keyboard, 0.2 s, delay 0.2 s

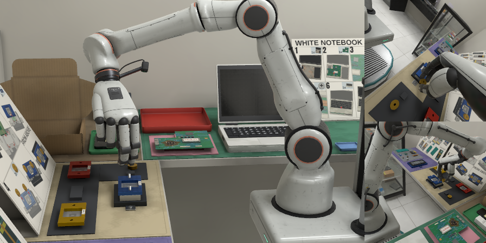R -145 566 1466, -1 100 1, 34 1 -94, 16, tips 21 48 177, 34 85 178, 8 84 177, -14 61 80, -31 60 72. Base. Camera 648, 0 31 95, 100 -1 0

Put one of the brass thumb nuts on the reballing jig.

> d3 f2 s6 q1 x15
